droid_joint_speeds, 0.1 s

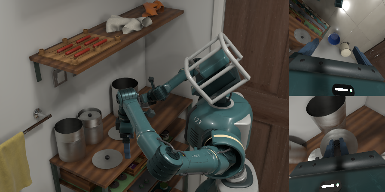R joints 75 87 -86 139 -151 100 104, 383 -448 163, 49 -66 -57, -80 -60 1, 19. L joints 127 44 -96 107 -58 101 -115, 379 171 330, 0 0 -100, 0 100 0, 110. Torso joints 392. Base. Camera 224 1253 1176, 7 -86 -50, -100 -7 -2

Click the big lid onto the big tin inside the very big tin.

[0.09, -0.43, 0.15, -0.27, 0.05, -0.32, -0.51, 1.00, 0.00, 0.00, 0.00, 0.00, 0.00, 0.00, 0.00, 0.00, 0.000, 0.000, 0.000, 0.00]
